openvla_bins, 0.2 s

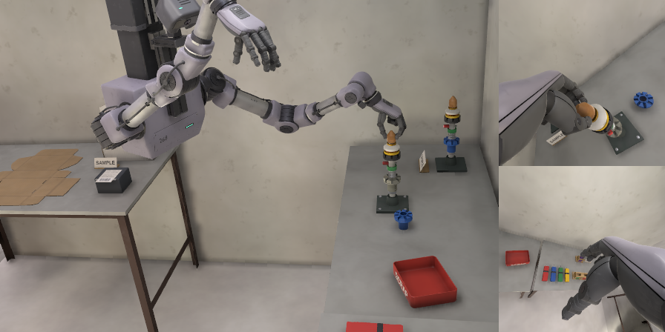R 13 -247 1334, 13 89 44, 76 20 -62, 96, tips 15 -12 123, 26 105 124, 5 106 125, -16 106 122, -40 102 103. L 517 -112 2056, 13 89 44, -96 0 29, 24, tips 15 -28 124, 22 -67 125, 5 -66 125, -12 -42 56, -28 -40 52. Base. Camera 1912, -13 -89 -44

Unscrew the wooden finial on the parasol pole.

128 128 128 128 128 128 255 128 128 128 128 128 128 128 128 128 128 128 128 128 128 128 128 128 128 117 57 92 24 128 128 128 128 128 128 128 128 128 128 128 128 128 128 128 128 128 128
